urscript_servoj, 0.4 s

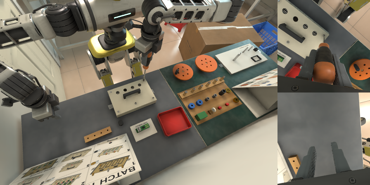R joints 100 97 -98 127 -89 93 -55, 292 -391 912, 0 0 -100, -100 9 0, 30. L joints 103 21 -80 122 108 -96 -57, 282 28 1007, 1 0 -100, -35 94 0, 29. Torso joints 360. Base. Camera 607 -212 1451, -40 26 -88, 48 88 5
servoj([1.7510, 1.6938, -1.7085, 2.2217, -1.5586, 1.6182, -0.9521]) # right
rq_move(186) # right
servoj([1.7944, 0.3668, -1.3918, 2.1292, 1.8817, -1.6769, -0.9915]) # left
rq_move(188) # left
set_torso([0.360])
set_base([0.000, 0.000, 0.0000])

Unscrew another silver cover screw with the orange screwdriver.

servoj([1.7526, 1.6944, -1.7063, 2.2221, -1.5566, 1.6211, -0.9522]) # right
servoj([1.7232, 0.3495, -1.3226, 2.1270, 1.8510, -1.7429, -1.9360]) # left
rq_move(252) # left
set_torso([0.359])
set_base([0.000, 0.000, 0.0001])
